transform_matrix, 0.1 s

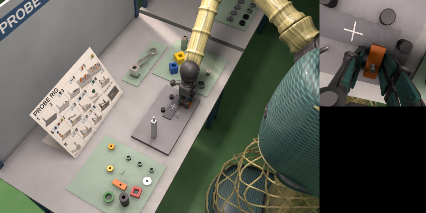R 532 -139 43, 0 0 -100, -20 -98 0, 37. Base. Camera 401 727 1281, 16 -53 -83, -95 -31 1
matrix: 0.979 -0.204 -0.005 0.532 -0.204 -0.979 0.000 -0.139 -0.004 0.001 -1.000 0.043; gripper: 0.037
base: 0.000 0.000 0.000

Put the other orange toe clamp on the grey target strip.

matrix: 0.979 -0.204 -0.005 0.532 -0.204 -0.979 -0.002 -0.140 -0.005 0.003 -1.000 0.045
